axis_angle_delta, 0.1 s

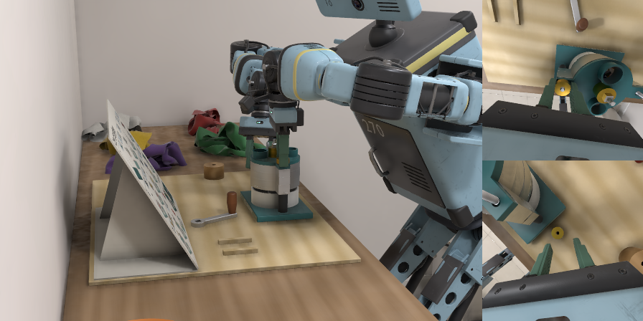R 396 -138 74, 21 27 -94, 78 -63 -1, 41. L 429 95 148, 0 0 -100, -26 -96 0, 27. Base. Camera 1023 1486 536, -33 -91 -25, -94 34 -1

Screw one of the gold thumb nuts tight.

left position: 0.0 0.0 0.0; rotation: -0.02 -0.01 -1.00 0.9; gripper: 3.8
base: 0.0 0.0 0.0
